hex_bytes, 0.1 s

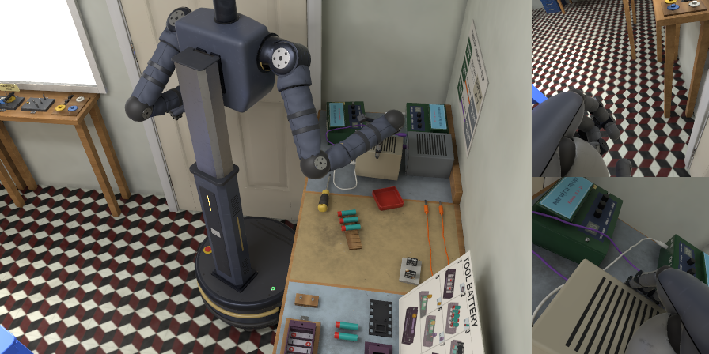R 332 1180 1398, -12 99 2, 23 1 97, 96, tips 16 -11 123, 20 107 123, 4 106 126, -13 106 122, -28 105 101. L -461 1226 1738, -8 91 41, 98 0 19, 11, tips 17 -28 106, 18 -66 108, 7 -43 74, -10 -40 66, -21 -39 60. Base. Camera 1311, -5 68 73, 100 7 0

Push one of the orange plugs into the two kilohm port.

7F98037FD800800800A71800800800800800800800800800800800800800800800800800800800800800E0A800800800800800800800800800800800800800800800800800800
